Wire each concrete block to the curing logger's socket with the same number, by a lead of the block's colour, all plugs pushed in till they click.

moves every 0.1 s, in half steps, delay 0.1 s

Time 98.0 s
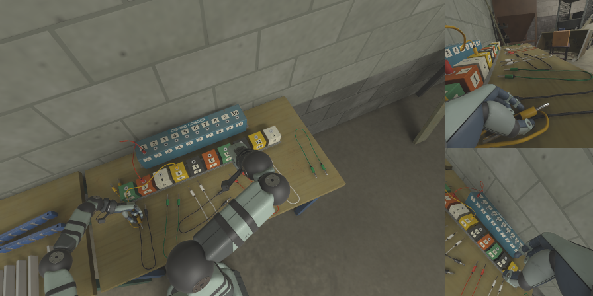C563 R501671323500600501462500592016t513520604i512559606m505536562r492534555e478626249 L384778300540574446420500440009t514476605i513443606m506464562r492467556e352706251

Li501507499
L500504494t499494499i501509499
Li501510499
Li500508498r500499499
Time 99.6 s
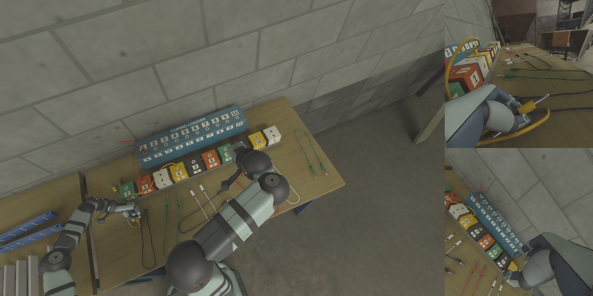C563 R501671323500600501462500592016t513520604i512559606m505536562r492534555e478626249 L384779299540574446420500440000t514468603i514453604m505463557r492467551e351706250

L490484498t498514501i498486501m500500502r500500503
L477464499t498511501m500500502
L470452499t499504500i500498500
L468450498t500499500i500502500m500500502
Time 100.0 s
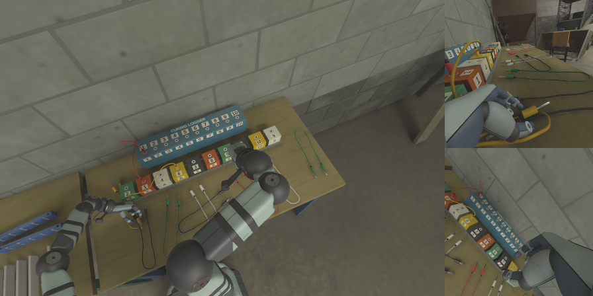C563 R501671323500600500462500592016t513520604i512559606m505536562r492534555e478626249 L381774300540574446420500440019t512483605i512439605m506463560r492467555e349702250

L470450499
L472452499500502500500m500500502
L481470499
L493488497
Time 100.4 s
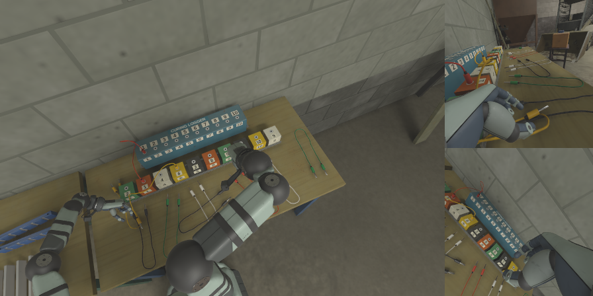C563 R501671323500600501462500592016t513520604i512559606m505536562r492534555e478626249 L374765300540574446419500441016t513481604i512441605m506463562r492467555e348697249

hold
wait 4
L500500496
hold
hold
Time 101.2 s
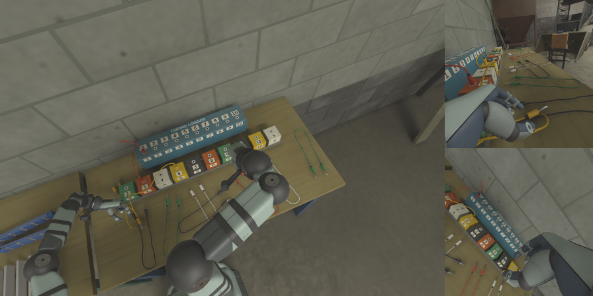C563 R501671323500600501462500592016t513520604i512559606m505536562r492534555e478626249 L374764300540574446419500441016t513481604i512441605m506463562r492467555e348697248

L501498498
hold
L498488495500494500500
L489466491501486503500
L473444487501476503500
